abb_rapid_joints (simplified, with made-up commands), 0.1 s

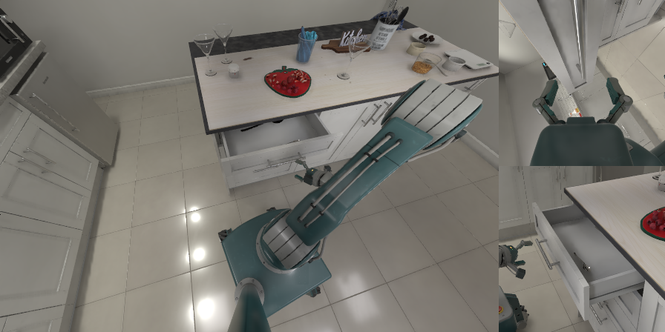R joints 76 40 141 85 66 -78, 263 -225 65, 87 30 -40, -44 8 -89, 70. Base. Camera 3 124 708, 48 -22 -85, -42 -91 0
MoveAbsJ [76.3,39.7,141.1,84.9,66.4,-78.3], v10, fine, tool0;
g_MoveTo 70.0;
Set_base [0.0,0.0,0.0];

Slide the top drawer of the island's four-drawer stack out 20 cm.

MoveAbsJ [77.4,39.2,141.2,83.5,66.5,-77.7], v80, fine, tool0;
Set_base [0.0,0.1,0.0];
